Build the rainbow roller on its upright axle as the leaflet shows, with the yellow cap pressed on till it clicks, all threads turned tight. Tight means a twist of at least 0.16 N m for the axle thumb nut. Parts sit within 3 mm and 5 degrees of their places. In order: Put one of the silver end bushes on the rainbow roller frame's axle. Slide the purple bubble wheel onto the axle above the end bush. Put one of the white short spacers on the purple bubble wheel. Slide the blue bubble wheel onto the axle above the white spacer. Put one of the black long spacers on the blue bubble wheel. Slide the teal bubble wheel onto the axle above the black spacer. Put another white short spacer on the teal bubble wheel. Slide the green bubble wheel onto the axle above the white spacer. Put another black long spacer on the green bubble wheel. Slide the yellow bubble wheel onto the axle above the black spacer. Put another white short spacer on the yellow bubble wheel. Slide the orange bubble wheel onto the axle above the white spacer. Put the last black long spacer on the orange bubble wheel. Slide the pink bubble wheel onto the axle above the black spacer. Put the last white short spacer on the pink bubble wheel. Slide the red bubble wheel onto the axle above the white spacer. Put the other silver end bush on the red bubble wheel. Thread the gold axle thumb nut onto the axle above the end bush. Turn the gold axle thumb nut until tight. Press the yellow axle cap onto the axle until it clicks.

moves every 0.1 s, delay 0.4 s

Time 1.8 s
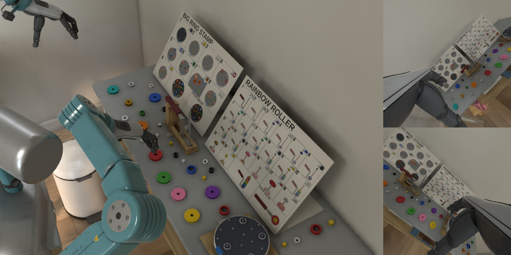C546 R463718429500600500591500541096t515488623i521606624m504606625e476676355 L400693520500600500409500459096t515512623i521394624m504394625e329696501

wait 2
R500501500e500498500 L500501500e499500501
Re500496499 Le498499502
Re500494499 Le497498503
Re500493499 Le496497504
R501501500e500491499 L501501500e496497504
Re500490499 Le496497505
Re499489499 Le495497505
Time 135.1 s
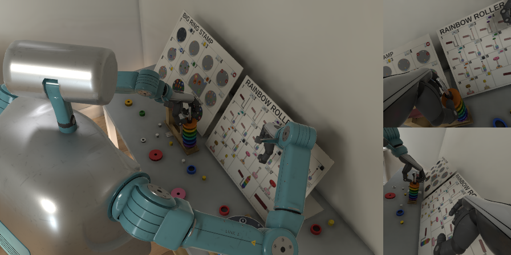C546 R553745456469595504511500599033t516514609i515580609m507544574e548727367 L500760504522595478428500430014t517473606i517432608m507457574e401728514

L480508470500509501500t499509502
L483516460500510500500t499505501
L488521456500511500500
L493523455499511500500
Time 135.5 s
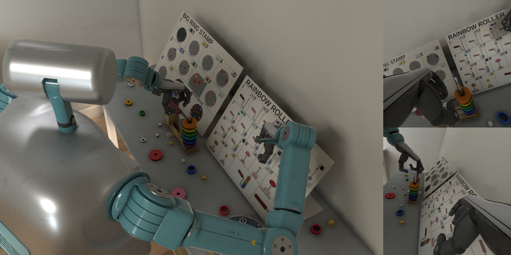C546 R553745457469595504511500599033t516514609i515580609m507544574e548727367 L491753504521595477425500434024t516480607i516426608m507457574e393725517

L500525456499511500500e508516491
L506527457500511500500e515516490
L510527458500511500500
L513527458500511500500
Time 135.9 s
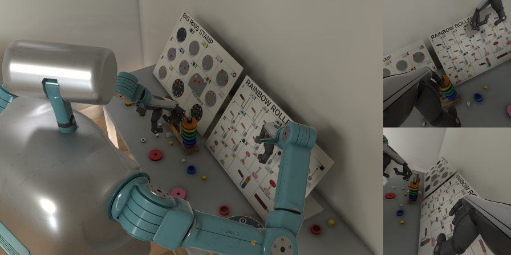C546 R553745456469595504511500599033t516514609i515580609m507544574e548727367 L485762486517595474416500446031t516485608i516421608m507457574e389731514

L513527459500510500500
L513528461500510500500
L510530468500509500500
L507531478500507500500
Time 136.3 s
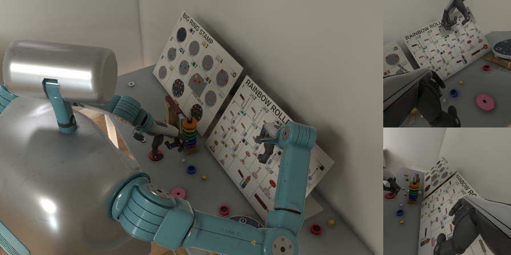C546 R553745456469595504511500599033t516514609i515580609m507544574e548727367 L488773467512595472408500461031t515485608i516421608m507457574e397739509

L503525489499504500500
L501516496499502500500
L500508500500501500500
hold
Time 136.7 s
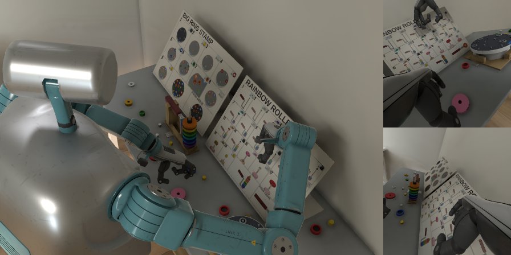C546 R553745456469595504511500599033t516514609i515580609m507544574e548727367 L492786453508595471404500474031t515485608i516421608m507457574e403746501

hold
hold
hold
L501505498
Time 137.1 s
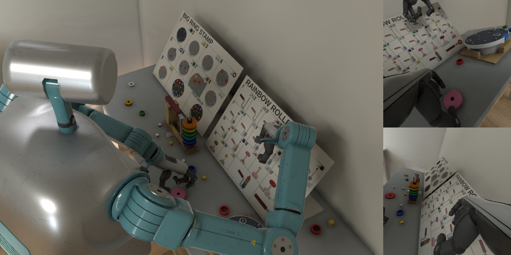C546 R553745456469595504511500599033t516514609i515580609m507544574e548727367 L492791452507595470403500476031t515485608i516421608m507457574e403747500

L501510497e501502498
L501510497
L501508498
L501508497
L501508497t501497499i500503500
L500506499t501495499i500505500
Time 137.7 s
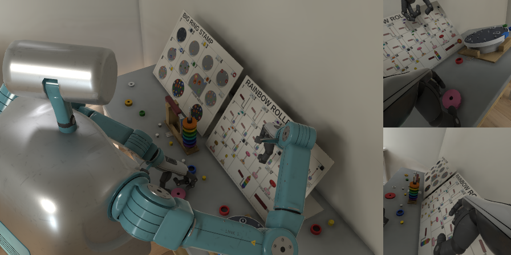C546 R553745456469595504511500599033t516514609i515580609m507544574e548727367 L493793452507595470403500476031t515485608i516421608m507457574e403748499

hold
L500503500t501495500i501505500
Lt500498499i500502499
L499503500t500496499i501503499m500500498
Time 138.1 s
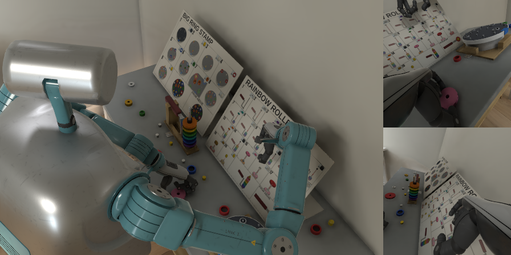C546 R553745456469595504511500599033t516514609i515580609m507544574e548727367 L493796451507595470403500476030t516484607i516422608m507457574e403749498

Lt499495499i500504499m500500497
Lm500500497
Lm500500497
L499501501m500500497
L499498501
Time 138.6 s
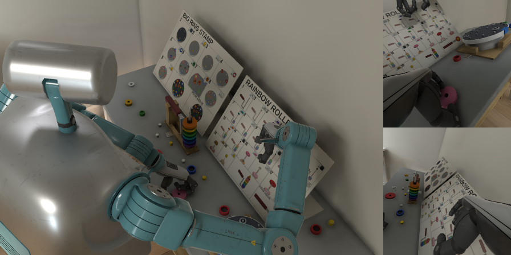C546 R553745456469595504511500599033t516514609i515580609m507544574e548727367 L493797451507595470403500476026t517481606i516425607m507457572e403749498

L499492501m500500497
L500481502
L501472506500499500500t501496499m500500497
L503466517500495500500
L504462527500491500500m500500497e502483515
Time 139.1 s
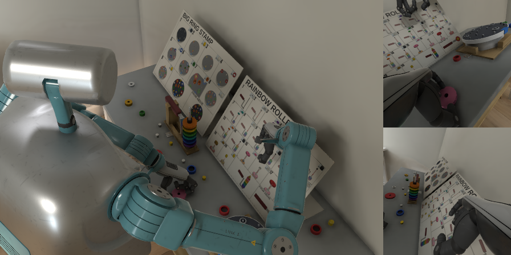C546 R553745456469595504511500599033t516514609i515580609m507544574e548727367 L493796451507595470403500476025t516481606i516425608m507456569e403749498

L505460532500489500500e502481516
L505460535500488500500e502481515
L506461535500488500500i501505498m500499499e503481514
L506461536500488500500e504480514
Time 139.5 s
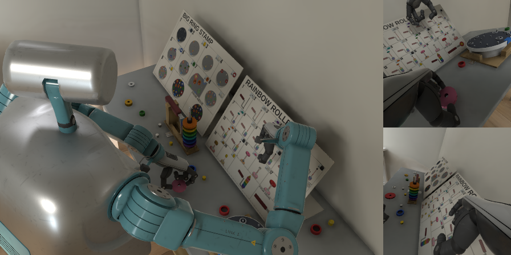C546 R553745456469595504511500599033t516514609i515580609m507544574e548727367 L494783456509595471404500471025t516481606i516425608m507456565e404744503

L505461536500488500500
L505461535500488500500
L506461536500488500500
L506464537500488500500
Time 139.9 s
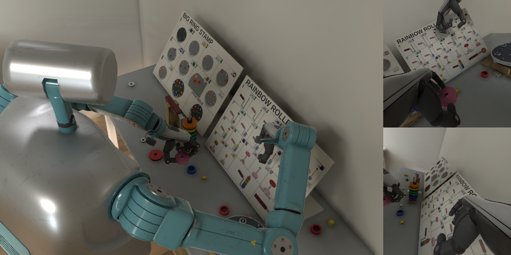C546 R553745456469595504511500599033t516514609i515580609m507544574e548727367 L497766471514595473411500454025t517481606i516425607m507456563e405735510

L506474537500490500500
L506486537500492500500
L504496529501495500500
L502500518501497500500
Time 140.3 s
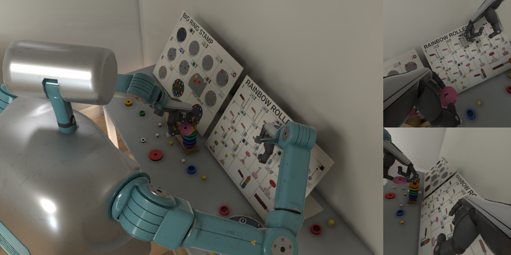C546 R553745456469595504511500599033t516514609i515580609m507544574e548727367 L499751485519595475420500440026t517481606i516425607m507455563e407729513

L501501508
L501501503
hold
hold
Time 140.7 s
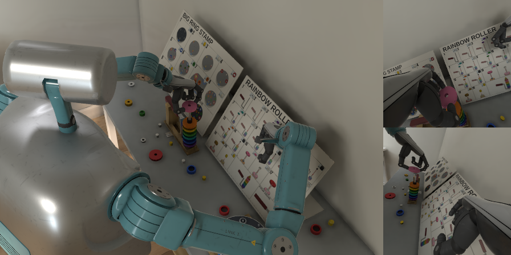C546 R553745457469595504511500599033t516514609i515580609m507544574e548727367 L502744500521595478428500431026t517481606i516425607m507455563e407724515

L500500499
hold
L500500499
L500500499
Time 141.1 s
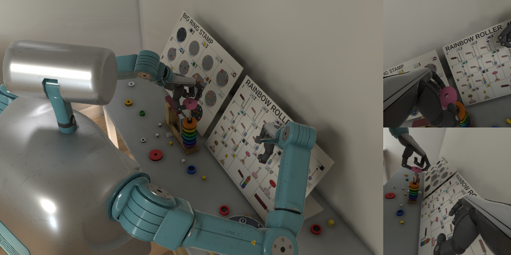C546 R553745456469595504511500599033t516514609i515580609m507544574e548727367 L502744502522595478428500430026t517481606i516425607m507455563e407724515

L500500499
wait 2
L500503500
L499506501
L499508501
L499511500e496501500
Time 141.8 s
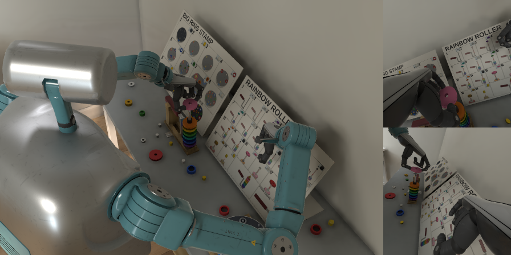C546 R553745456469595504511500599033t516514609i515580609m507544574e548727367 L502744501522595478428500430026t517481606i516425607m507455563e408724515

L500520500
L500528500
L500528500
L500522500t500497500i500503500
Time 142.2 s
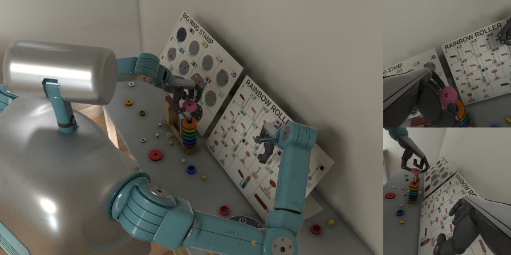C546 R553745457469595504511500599033t516514609i515580609m507544574e548727367 L502747502522595478428500430026t517481606i516425607m507455563e407725515

L500513500t500499500i500501500
L500506500t500501500i500499500
Lt499501500
Lt499502500i500498499
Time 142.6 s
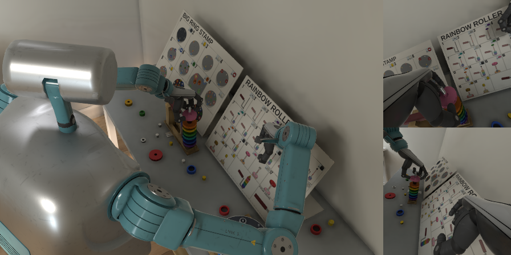C546 R553745457469595504511500599033t516514609i515580609m507544574e548727367 L502758502522595478428500430026t517481606i516425607m507455563e404730513

Lt500503501i500498501
Lt500504502i499497502
Lm500501502
Lm500501506
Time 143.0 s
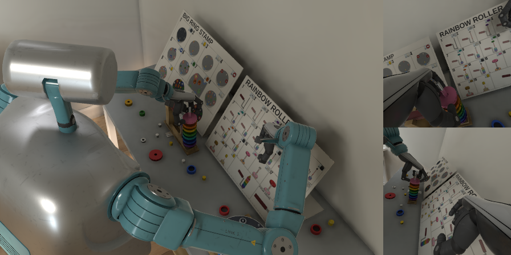C546 R553745456469595504511500599033t516514609i515580609m507544574e548727367 L502760502522595478428500430028t516482607i516423607m507455563e404730513

hold
Lm500500506
Lm500500506
hold
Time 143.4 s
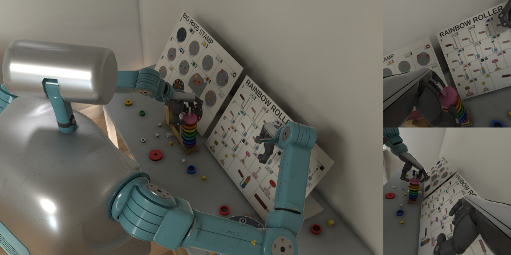C546 R553745456469595504511500599033t516514609i515580609m507544574e548727367 L502760502522595478428500430033t516486608i515420609m507456564e404730513

hold
L495494505
L489489511t500497498i501503498m500500501
L476491518t501491498i502509498
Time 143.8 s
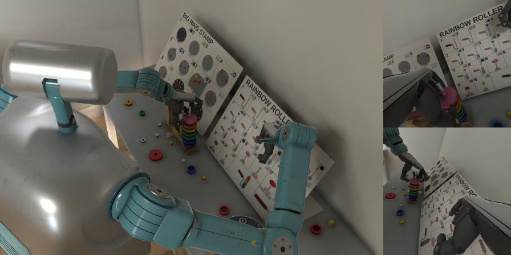C546 R553745456469595504511500599033t516514609i515580609m507544574e548727367 L502760502522595478428500430033t516486609i515420609m507457573e404730513

L465499522t501488498i502512499
L459514516t501490499i501510500
L457527507t501493499i500505500
L458533502t500501500i500503500e453500494
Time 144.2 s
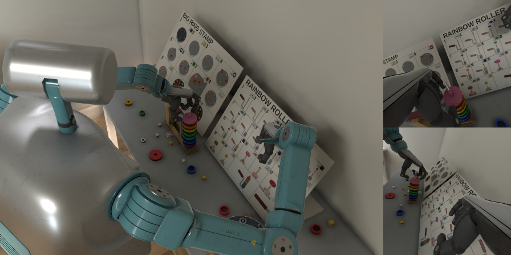C546 R553745456469595504511500599033t516514609i515580609m507544574e548727367 L497757506522595478428501430028t516483607i516423608m507457574e398728515

L459534501i500501500
L459536501t500501500
L460536501i500501500
L467536500t500498499i501503499m500500499
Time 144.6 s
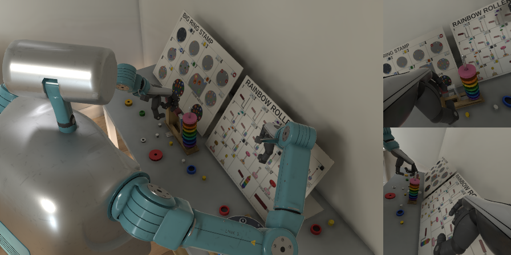C546 R553745456469595504511500599033t516514609i515580609m507544574e548727367 L479766511522595478428501430014t517473606i517433608m507457574e378729514

L477535500t500498500i500501500m499500500
L488528500t500498500i500499500
L495519500
L499509500
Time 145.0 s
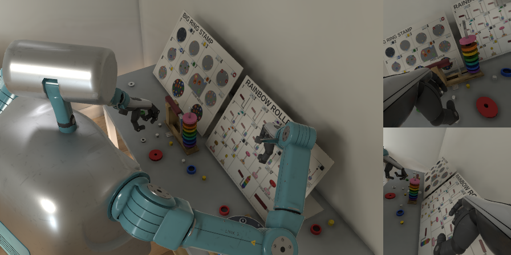C546 R553745456469595504511500599033t516514609i515580609m507544574e548727367 L462782511522595478428501430014t517474606i517434608m507457574e361728509

L500503500
hold
hold
hold
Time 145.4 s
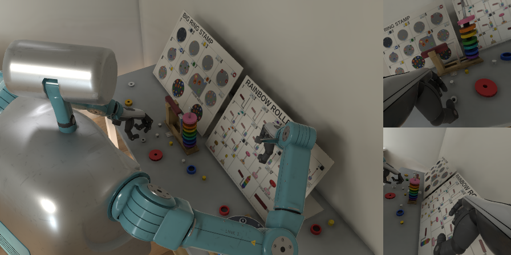C546 R553745456469595504511500599033t516514609i515580609m507544574e548727367 L459791511522595478428501430012t517473606i518433608m506457574e359730507

L501505499
L502510498
L503511498
L503509498
L502508498
L501507498t500498500i500503500
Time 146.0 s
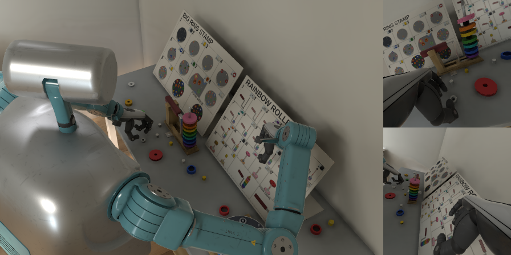C546 R553745456469595504511500599033t516514609i515580609m507544574e548727367 L459791511522595478428500430012t517473606i517433608m506457574e359730507

L500505499t500496500i500505500
L500503500t500496500
Li500505500
Lt500498500i501505500
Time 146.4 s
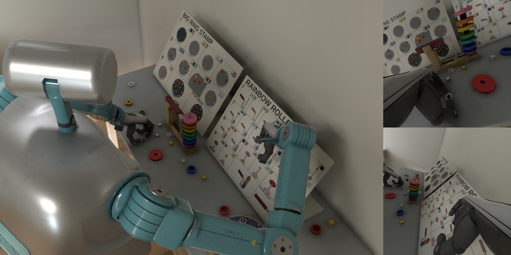C546 R553745456469595504511500599033t516514609i515580609m507544574e548727367 L460796510522595478428500431012t517473606i517433608m506457574e361733506

Lt500498500i501505500
Lt500501500i500501499
Lt500499499i500501498m501500498
Lm501500497
